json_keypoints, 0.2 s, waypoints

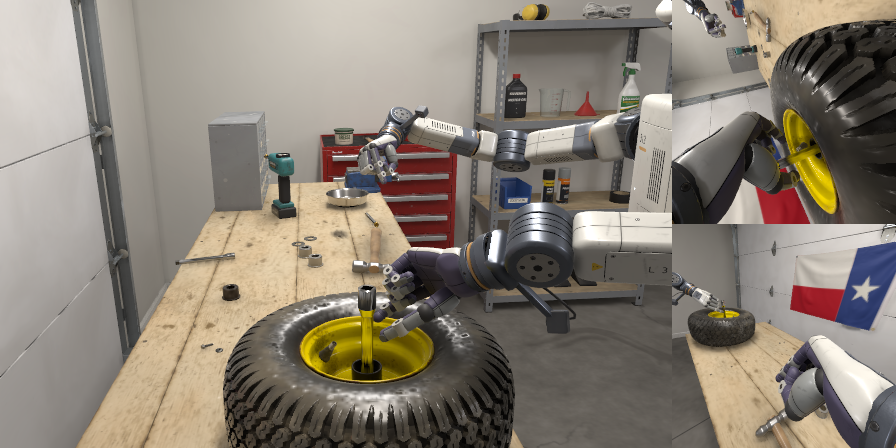R 640 -216 223, -18 61 -77, 70 63 34, 0, tips 21 44 81, 17 48 125, 6 43 74, -10 40 67, -22 38 59. L 599 445 178, 80 22 -56, -21 97 9, 30, tips 14 -15 124, 15 -77 126, 7 -44 74, -10 -40 66, -21 -39 59. Base. Camera 564 1111 511, 14 -95 -29, -99 -14 -2
{"right": {"points": [662.1, -289.4, 314.8, 633.4, -222.2, 219.1, 647.3, -209.5, 225.9], "thumb": [20.9, 43.8, 80.7], "index": [17.1, 48.2, 124.6], "middle": [6.1, 43.2, 74.2], "ring": [-9.8, 39.9, 66.5], "little": [-22.0, 38.3, 59.3]}, "left": {"points": [503.3, 418.0, 244.9, 593.7, 469.4, 180.0, 604.4, 420.3, 175.6], "thumb": [14.4, -15.2, 124.3], "index": [14.8, -77.3, 125.5], "middle": [6.6, -44.0, 74.1], "ring": [-9.6, -39.9, 66.1], "little": [-21.5, -39.3, 59.4]}, "base": [0.0, 0.0, 0.000]}

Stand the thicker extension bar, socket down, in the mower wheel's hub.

{"right": {"points": [661.3, -289.4, 315.3, 632.6, -222.2, 219.6, 646.5, -209.6, 226.4], "thumb": [20.9, 44.1, 81.2], "index": [16.5, 48.8, 124.9], "middle": [6.0, 43.2, 74.1], "ring": [-9.8, 39.8, 66.9], "little": [-22.1, 38.2, 59.3]}, "left": {"points": [461.9, 406.9, 272.9, 552.5, 458.0, 208.0, 563.1, 409.3, 203.7], "thumb": [14.5, -15.0, 124.3], "index": [14.8, -78.1, 125.5], "middle": [6.6, -43.5, 73.4], "ring": [-9.7, -39.8, 66.1], "little": [-21.3, -39.3, 59.5]}}
